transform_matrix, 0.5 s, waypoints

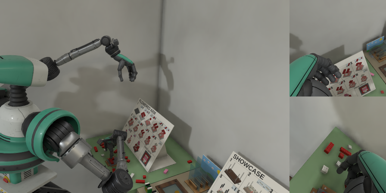R 436 -119 50, 4 9 -100, 48 87 10, 37, tips 15 11 124, 15 83 126, 6 44 73, -10 41 65, -21 39 58. L 510 -197 499, -27 -22 -94, -82 57 10, 45, tips 15 -17 124, 21 -77 125, 4 -77 125, -13 -77 122, -28 -80 109. Base. Camera -427 -862 878, 79 47 -38, 52 -85 3
right matrix: -0.878 0.477 0.042 0.436 0.478 0.873 0.090 -0.119 0.006 0.099 -0.995 0.050; gripper: 0.037; thumb: 0.015 0.011 0.124; index: 0.015 0.083 0.126; middle: 0.006 0.044 0.073; ring: -0.010 0.041 0.065; little: -0.021 0.039 0.058
left matrix: -0.507 -0.817 -0.274 0.510 -0.793 0.567 -0.222 -0.197 0.337 0.105 -0.936 0.499; gripper: 0.045; thumb: 0.015 -0.017 0.124; index: 0.021 -0.077 0.125; middle: 0.004 -0.077 0.125; ring: -0.013 -0.077 0.122; little: -0.028 -0.080 0.109
base: 0.000 0.000 0.000

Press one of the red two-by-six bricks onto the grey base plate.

right matrix: -0.878 0.477 0.043 0.430 0.479 0.873 0.091 -0.123 0.005 0.100 -0.995 0.038; thumb: 0.015 0.010 0.124; index: 0.015 0.082 0.126; middle: 0.006 0.044 0.074; little: -0.021 0.039 0.059
left matrix: -0.507 -0.817 -0.274 0.509 -0.793 0.567 -0.222 -0.197 0.337 0.105 -0.936 0.500; index: 0.021 -0.078 0.125; little: -0.028 -0.079 0.109
